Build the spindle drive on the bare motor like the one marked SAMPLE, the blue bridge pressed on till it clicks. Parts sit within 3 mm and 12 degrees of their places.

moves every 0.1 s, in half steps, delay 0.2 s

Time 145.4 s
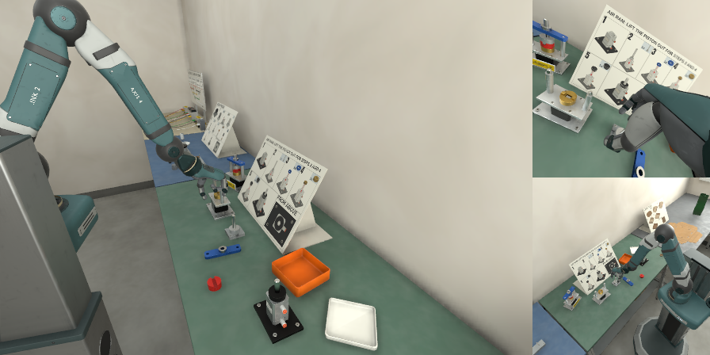C525 R452612463494598520595499531032t515514624i515579625m507543574e395484416

R512540380507540501500
R514540379507540501500
R514540379506542499500
R514540379507542497500
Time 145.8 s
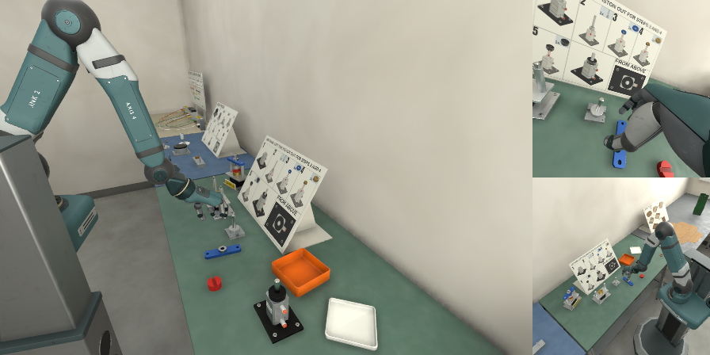C525 R455621437500596528600500500032t515514624i515579625m507543574e403487410

R511540380507542497500
R507538387505540497500
R502534395505536497500
R500526419504528498500
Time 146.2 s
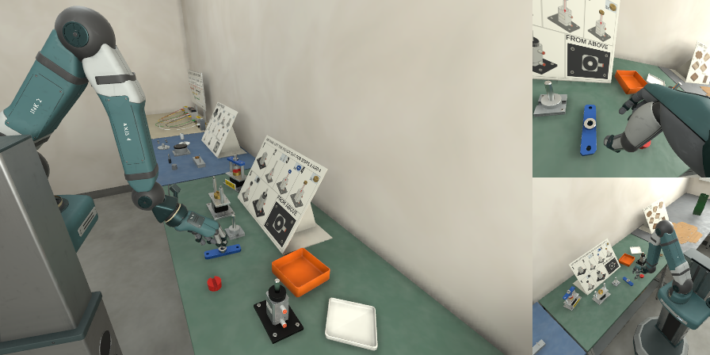C525 R457628417508594532597500475032t515514624i515579625m507543574e414493401

R496518444502518499500
R497510470499510498500
hold
hold
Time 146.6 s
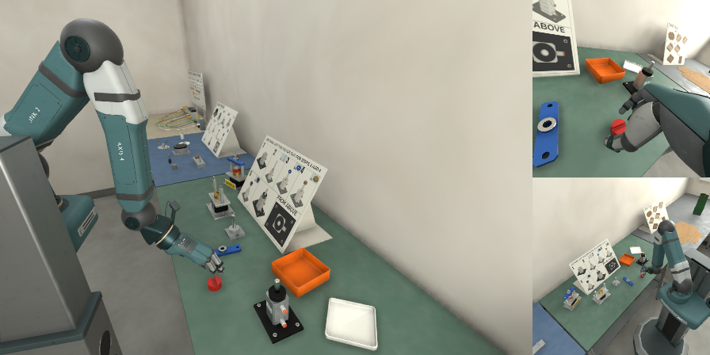C525 R457635398517593533588500452032t515514624i515579625m507543574e420499391

R501500497
R501500497500500500500
hold
hold
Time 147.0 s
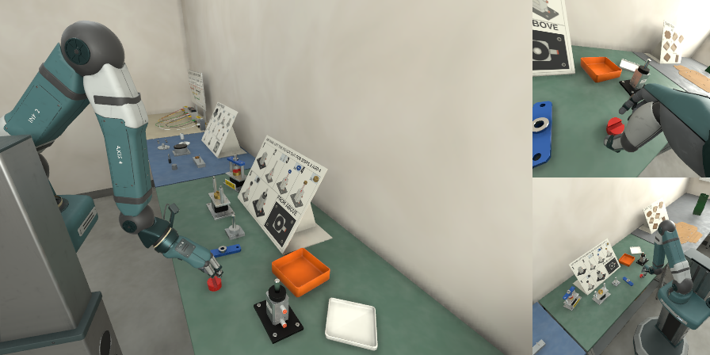C525 R457635396519593533587500451032t515514624i515579625m507543574e421499390

R503502497507508497500
R504506494515518491500
R507510490522526485500
R508514488527530481500t500501500i500499500
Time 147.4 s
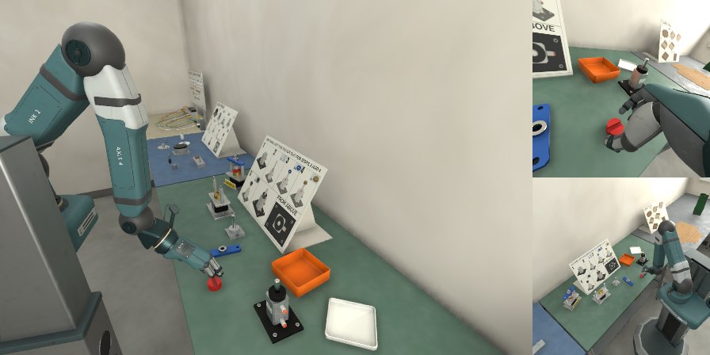C525 R458635396522591535585500448032t515514624i515579625m507543574e421500390

R506522489521524484500t500505500i500495500m500500499
R503530492513514490500t500501500i500499500m499500500
R503534497t500505500i500496500m500500499
R502532499i500495500m500500501
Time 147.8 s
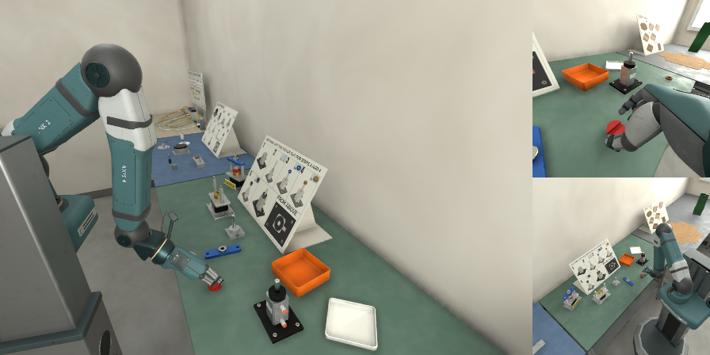C525 R460639394538582543575500433029t515516624i515577626m506543574e429509388

R500520500t500504500
Rt500504500i500495500
Rt500504500i500494500
Rt499500500i500497500
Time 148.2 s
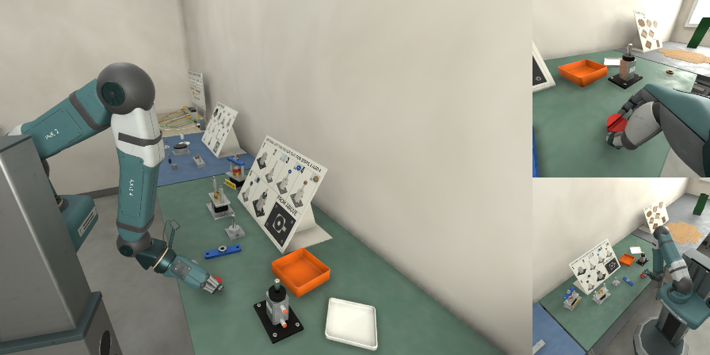C525 R460644394540581543574500432023t516520624i515573626m506543574e433516387

Rt500503499i500496499m500500499
Rt500505499i500495498m500500497
Rt500507499i500494499
Rm500500497
Rm500500497
